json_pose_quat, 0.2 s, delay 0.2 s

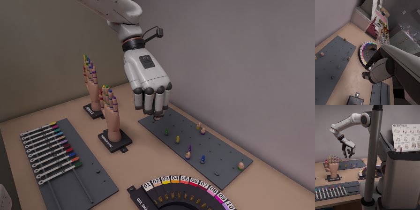R 576 272 184, -2 3 -100, 18 -98 -4, 2, tips 22 49 177, 22 83 178, 9 62 106, -14 57 94, -31 56 85. Base. Camera 372 -213 548, 34 77 -54, 92 -40 2
{"arm": {"position": [0.576, 0.272, 0.184], "rotation": [0.018, -0.996, -0.088, 0.007], "gripper": 0.002, "thumb": [0.022, 0.049, 0.177], "index": [0.022, 0.083, 0.178], "middle": [0.009, 0.062, 0.106], "ring": [-0.014, 0.057, 0.094], "little": [-0.031, 0.056, 0.085]}, "base": [0.000, 0.000, 0.000]}

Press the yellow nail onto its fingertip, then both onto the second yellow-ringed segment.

{"arm": {"position": [0.599, 0.269, 0.166], "rotation": [-0.002, -0.941, -0.339, 0.000], "gripper": 0.003, "index": [0.022, 0.084, 0.179], "middle": [0.009, 0.062, 0.105], "little": [-0.030, 0.055, 0.084]}}
